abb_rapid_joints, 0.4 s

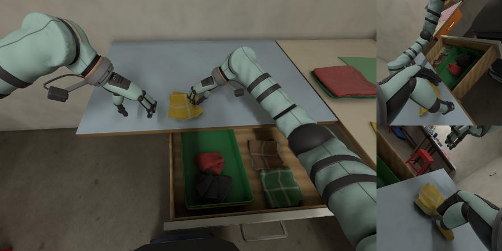R joints 71 33 -29 65 118 -95 -35, 630 -84 140, 5 16 -99, -5 99 15, 0, tips 12 35 102, 15 48 104, 3 48 104. L joints 85 62 -52 106 134 -84 -11, 498 97 249, 0 0 -100, 9 100 0, 51, tips 13 -8 104, 17 -71 105, 4 -71 105. Torso joints 128. Base. Head -5 38. Camera 227 -7 568, 57 -7 -82, -8 -100 3
T_ROB_R: MoveAbsJ [71.1,32.9,-28.6,65.4,118.3,-95.5,-34.9], vmax, fine, tool0;
T_ROB_R: g_MoveTo 0.0;
T_ROB_R: Set_thumb [12.4,35.4,102.4];
T_ROB_R: Set_index [15.0,47.5,104.1];
T_ROB_R: Set_middle [3.4,48.1,104.3];
T_ROB_L: MoveAbsJ [84.7,62.1,-51.6,105.5,134.5,-83.9,-11.5], vmax, fine, tool0;
T_ROB_L: g_MoveTo 50.5;
T_ROB_L: Set_thumb [12.9,-7.9,104.3];
T_ROB_L: Set_index [17.2,-71.0,105.0];
T_ROB_L: Set_middle [3.7,-71.0,105.2];
Set_torso [128.3];
Set_base [0.0,0.0,0.0];
Set_head [-5.0,38.1];

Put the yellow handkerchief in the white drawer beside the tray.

T_ROB_R: MoveAbsJ [73.2,33.9,-29.7,66.8,118.9,-97.2,-31.3], vmax, fine, tool0;
T_ROB_R: Set_thumb [16.6,60.6,88.2];
T_ROB_R: Set_index [16.0,28.5,95.1];
T_ROB_R: Set_middle [4.0,37.8,99.9];
T_ROB_L: MoveAbsJ [84.7,62.1,-51.6,105.6,134.5,-83.9,-11.4], vmax, fine, tool0;
T_ROB_L: g_MoveTo 50.8;
T_ROB_L: Set_thumb [13.0,-7.1,104.2];
T_ROB_L: Set_index [17.2,-71.0,105.1];
T_ROB_L: Set_middle [3.7,-70.8,105.1];
Set_base [-0.1,0.0,0.0];
